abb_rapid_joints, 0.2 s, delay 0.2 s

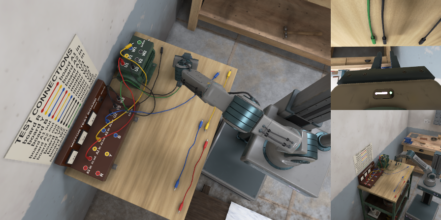R joints 70 48 -35 96 -34 30 -80, -131 -587 66, -67 -20 -71, 29 -96 0, 23. Torso joints 497. Base. Camera 440 -411 1171, -25 -12 -96, -49 87 2
MoveAbsJ [69.8,47.9,-35.3,96.4,-34.5,30.2,-80.1], vmax, fine, tool0;
g_MoveTo 23.2;
Set_torso [496.7];
Set_base [0.0,0.0,0.0];

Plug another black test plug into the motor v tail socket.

MoveAbsJ [68.9,49.9,-36.4,97.0,-35.2,28.3,-78.1], vmax, fine, tool0;
